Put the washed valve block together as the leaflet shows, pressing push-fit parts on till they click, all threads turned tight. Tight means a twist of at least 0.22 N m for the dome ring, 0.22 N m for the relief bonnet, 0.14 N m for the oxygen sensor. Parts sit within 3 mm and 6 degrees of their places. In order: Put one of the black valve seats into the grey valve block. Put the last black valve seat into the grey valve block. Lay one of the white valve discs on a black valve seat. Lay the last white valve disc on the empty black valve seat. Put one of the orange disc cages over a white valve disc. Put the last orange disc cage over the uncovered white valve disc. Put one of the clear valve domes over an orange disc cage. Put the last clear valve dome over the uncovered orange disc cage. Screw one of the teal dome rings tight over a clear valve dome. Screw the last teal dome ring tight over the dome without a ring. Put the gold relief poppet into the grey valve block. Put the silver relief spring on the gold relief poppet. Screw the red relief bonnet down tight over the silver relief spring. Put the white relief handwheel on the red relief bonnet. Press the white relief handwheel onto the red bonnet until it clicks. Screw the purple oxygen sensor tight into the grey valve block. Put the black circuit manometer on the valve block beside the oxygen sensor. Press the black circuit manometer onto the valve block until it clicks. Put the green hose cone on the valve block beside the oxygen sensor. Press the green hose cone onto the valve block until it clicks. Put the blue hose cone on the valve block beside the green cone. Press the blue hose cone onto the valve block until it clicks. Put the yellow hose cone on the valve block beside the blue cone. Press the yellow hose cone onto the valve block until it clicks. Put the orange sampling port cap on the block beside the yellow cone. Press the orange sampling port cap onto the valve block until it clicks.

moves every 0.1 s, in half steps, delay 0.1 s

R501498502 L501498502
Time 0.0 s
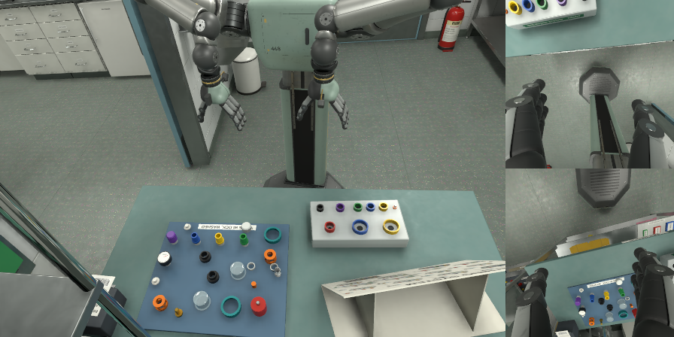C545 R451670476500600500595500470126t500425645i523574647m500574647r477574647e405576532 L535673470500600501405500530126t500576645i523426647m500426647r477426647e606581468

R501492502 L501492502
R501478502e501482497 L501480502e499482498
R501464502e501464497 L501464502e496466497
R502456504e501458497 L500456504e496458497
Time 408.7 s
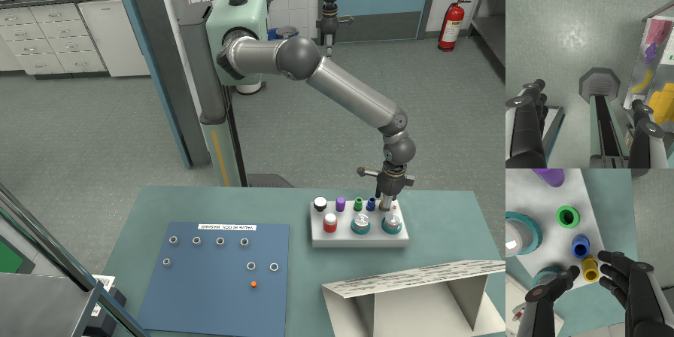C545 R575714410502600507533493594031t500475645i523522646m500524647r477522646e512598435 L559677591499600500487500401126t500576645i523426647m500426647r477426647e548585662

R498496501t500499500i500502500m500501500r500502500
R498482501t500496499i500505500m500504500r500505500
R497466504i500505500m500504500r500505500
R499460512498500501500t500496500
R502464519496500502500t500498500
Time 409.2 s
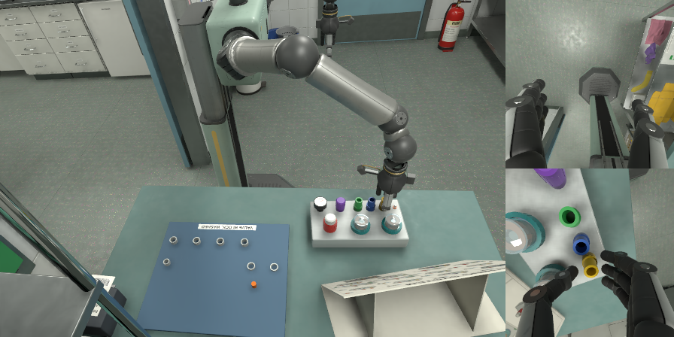C545 R575711410503600507533493594036t500472645i523526646m500526647r477526646e511596435 L559677591499600500487500401126t500576645i523426647m500426647r477426647e548585662

R508476531493500503500
R510492540490500502500
R507506530492500502500
R503514516496500502500
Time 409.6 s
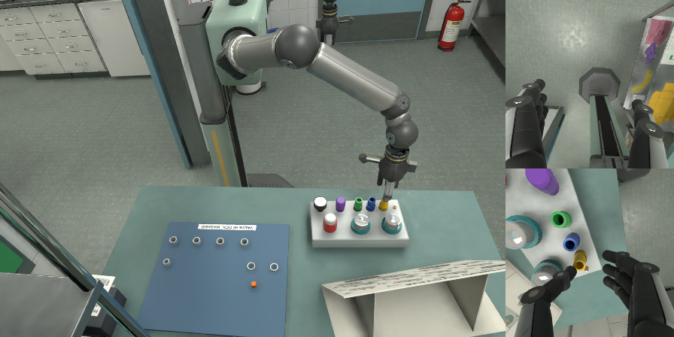C545 R576706415501600503533497594039t500471645i523528646m500528647r477528646e513592438 L559677591499600500487500401126t500576645i523426647m500426647r477426647e548585662

R500518509
R497520504
R496520502
R496526502500500500500
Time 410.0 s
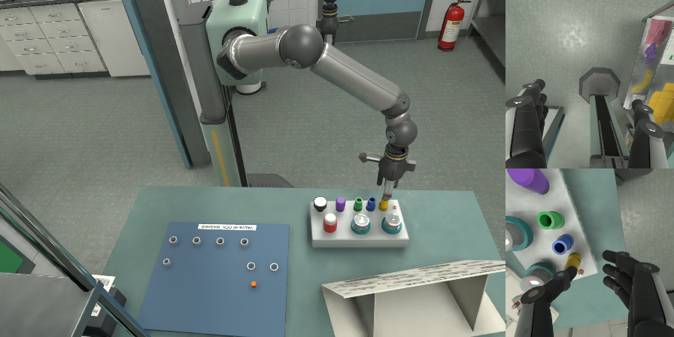C545 R577710418500600500533500594038t500472644i523528646m500528647r477528646e515593439 L559677591499600500487500401126t500576645i523426647m500426647r477426647e548585662

R496534500t500498501
R496540500t500498502
Rt500497503
hold
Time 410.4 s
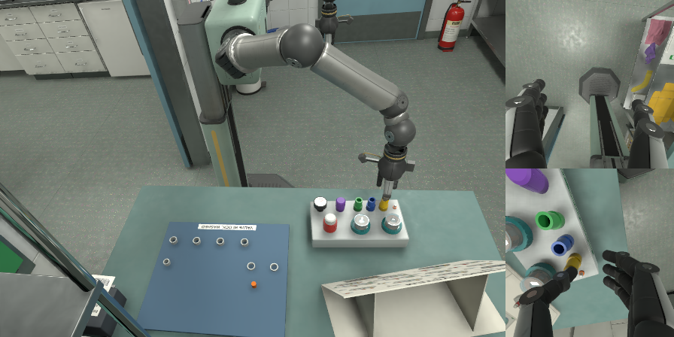C545 R577711418500600497534503594038t500472643i523528646m500528647r477528646e517594439 L558677592499600500487500401126t500576645i523426647m500426647r477426647e548585661

Rt500496504
Rt500495504
Rt500495505
R496522500t500494505
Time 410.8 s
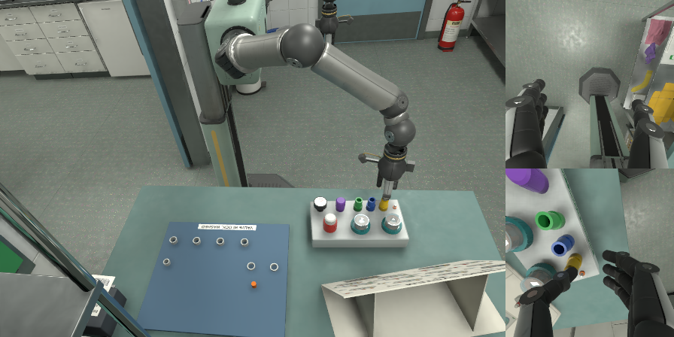C545 R577711418500600496534504594037t500473643i523528646m500528647r477528646e517594440 L558677592499600500487500401126t500576645i523426647m500426647r477426647e548585661

R496510500
R496494500t500494504
R496478500
R496472500t500493502
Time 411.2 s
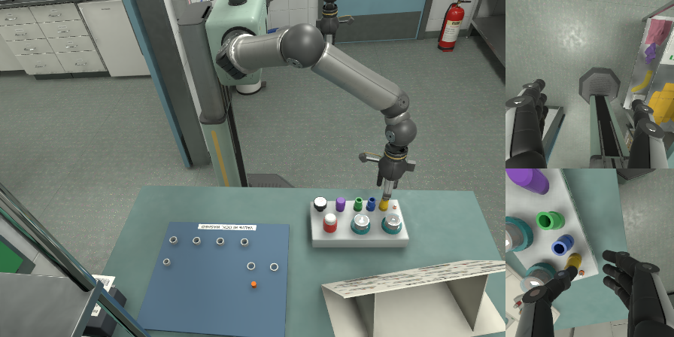C545 R577710418499600498534502594038t500472646i523528646m500528647r477528646e516593439 L559677591499600500487500401126t500576645i523426647m500426647r477426647e548585661

R496472502
R496478502t500498499
R498482501t500502498
Rt500504498
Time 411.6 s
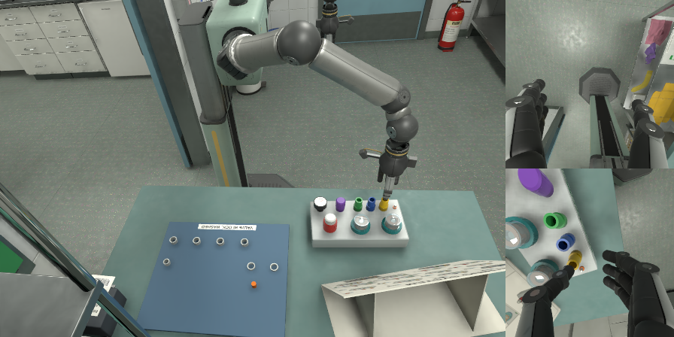C545 R577705418500600500533500594044t500466647i523528646m500528647r477528646e513591439 L559677591499600500487500401126t500576645i523426647m500426647r477426647e548585662

hold
Rt500502499
hold
Ri500501500m500501500r500501500
Rt500493502i500512503m500507502r500512503
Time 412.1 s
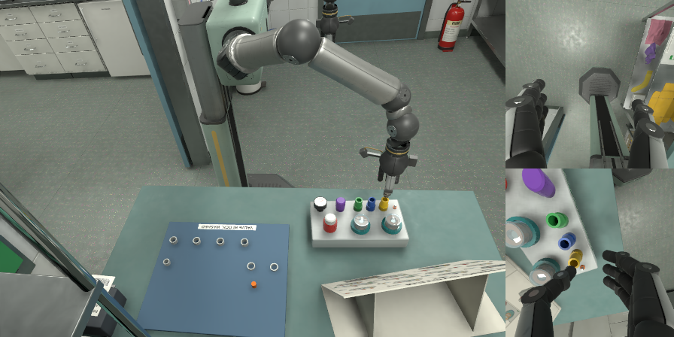C545 R577704418500600500533500594040t500470645i523528646m500528647r477528646e513590439 L559677591499600500487500401126t500576645i523426647m500426647r477426647e548585662

Rt500478504i500535502m500522504r500535502
Rt500464502i500553495m500536502r500553495
Rt500465499i500554485m500537498r500554485
Rt500472496i500541481m500526496r500540481
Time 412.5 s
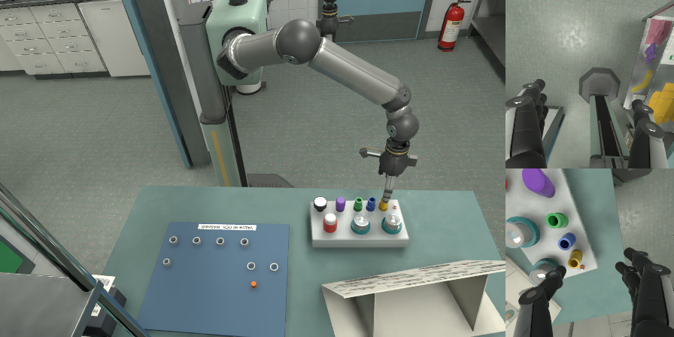C545 R577704418500600500533500594091t500447649i523570647m500555651r477570647e513590439 L559677591499600500487500401126t500576645i523426647m500426647r477426647e548585662

Rt500483496i500520488
Ri500512491r500512491
hold
R496496502t500500499m500499499
